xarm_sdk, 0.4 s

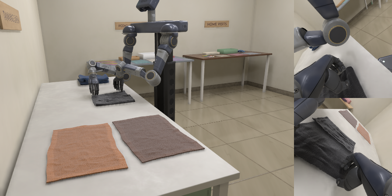R 427 -255 832, 5 -3 -100, 43 90 0, 37, tips 15 21 125, 21 73 125, 4 72 125, -13 73 122, -28 74 109. L 237 -174 832, 0 0 -100, 43 90 0, 36, tips 15 -21 124, 21 -72 125, 4 -72 125, -13 -73 121, -27 -75 109. Base. Camera 1406 1271 1301, -68 -67 -28, -69 72 -3
right.set_servo_cartesian([426.6, -255.1, 831.6, -179.9, 3.1, 154.7])
right.set_gripper_position(323)
right.move_thumb(15.2, 21.0, 124.5)
right.move_index(20.8, 72.6, 125.1)
right.move_middle(4.3, 72.4, 125.2)
right.move_ring(-12.8, 73.1, 121.5)
right.move_little(-27.6, 74.4, 108.8)
left.set_servo_cartesian([236.7, -174.5, 832.2, 180.0, -0.2, 154.5])
left.set_gripper_position(318)
left.move_thumb(15.1, -21.4, 124.1)
left.move_index(20.8, -72.1, 125.2)
left.move_middle(4.2, -72.4, 125.2)
left.move_ring(-12.6, -72.8, 121.5)
left.move_little(-27.5, -75.3, 108.9)
base.move(0.0, 0.0, 0.0)

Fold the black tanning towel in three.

right.set_servo_cartesian([426.8, -255.4, 818.4, -179.9, 3.2, 154.7])
right.set_gripper_position(325)
right.move_thumb(14.9, 20.5, 124.6)
right.move_index(20.8, 72.9, 125.7)
right.move_middle(4.7, 73.1, 124.9)
right.move_little(-27.9, 74.2, 109.1)
left.set_servo_cartesian([236.7, -175.1, 819.5, 180.0, -0.1, 154.5])
left.set_gripper_position(316)
left.move_thumb(14.9, -20.8, 124.1)
left.move_index(20.8, -72.5, 125.1)
left.move_ring(-13.0, -72.7, 121.6)
left.move_little(-27.4, -75.4, 108.9)
base.move(-0.1, 0.1, 0.0)
